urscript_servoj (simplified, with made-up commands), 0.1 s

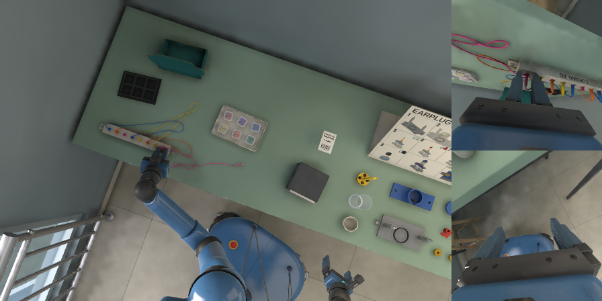R joints -9 -41 139 0 -69 -169, 298 -183 766, 48 7 -87, -2 -99 -10, 94. L joints 80 3 116 32 -91 -46, 276 625 840, 59 28 -76, -43 91 1, 20. Torso joints 587. Base. Camera 303 349 2245, 8 6 -99, 57 -82 0
right: servoj([-0.1490, -0.7108, 2.4241, 0.0007, -1.2010, -2.9427])
right: rq_move(0)
left: servoj([1.3877, 0.0503, 2.0162, 0.5577, -1.5912, -0.8008])
left: rq_move(199)
set_torso([0.587])
set_base([0.000, 0.000, 0.0000])

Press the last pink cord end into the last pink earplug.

right: servoj([-0.1491, -0.7109, 2.4230, 0.0007, -1.1997, -2.9426])
left: servoj([1.3967, 0.0544, 2.0394, 0.5647, -1.6206, -0.7899])
set_base([0.000, 0.000, 0.0003])
